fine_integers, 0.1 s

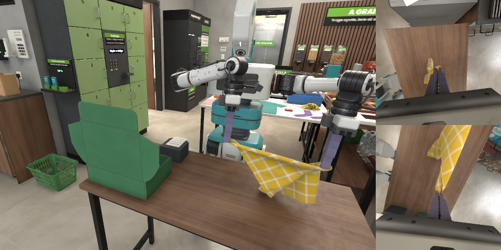R 505 60 240, 12 0 -99, 96 24 12, 2. L 496 376 216, 9 -6 -99, 99 7 9, 3. Base. Camera 1186 205 558, -85 -38 -36, -42 91 2
50470,5968,24007,18715,24011,1168,225,49579,37618,21569,20705,22218,297,312,0,0,0

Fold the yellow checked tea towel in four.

52621,5580,26754,18783,23459,1670,213,50326,37344,24854,20472,22287,862,594,-17,0,2
